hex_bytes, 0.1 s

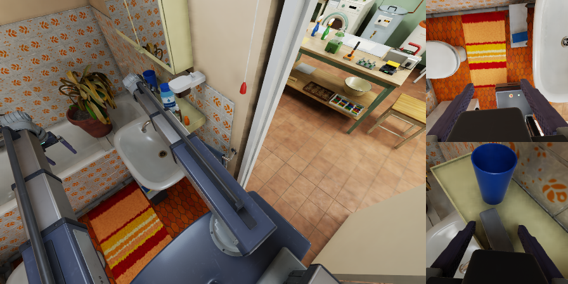R -349 630 811, -2 74 67, 100 0 3, 73. L -688 691 424, 0 100 0, 74 0 68, 80. Camera 1855, 0 81 59, 100 0 0

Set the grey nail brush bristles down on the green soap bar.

7E480182D8087B2802166800800800800800800000
